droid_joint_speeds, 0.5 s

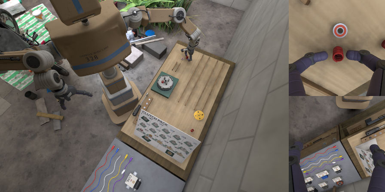R joints 143 27 -112 105 -83 46 72, 340 -228 1274, 0 0 -100, 0 100 0, 126, tips 0 -74 146, 0 74 147. L joints 68 78 -125 55 -37 24 66, 190 701 863, 0 0 -100, -97 25 1, 31, tips 0 24 130, 0 -23 131. Torso joints 631. Base. Camera 755 -20 1961, -36 16 -92, 48 88 -4

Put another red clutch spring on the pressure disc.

[0.00, 0.00, 0.00, 0.00, 0.00, 0.00, 0.00, 0.00, 0.000, 0.000, 0.000, 0.000, 0.000, 0.000, 0.00, 0.00, 0.00, 0.00, 0.00, 0.00, 0.00, 0.88, 0.000, -0.015, 0.000, 0.000, 0.018, 0.000, 0.000, 0.000, 0.000, 0.000]
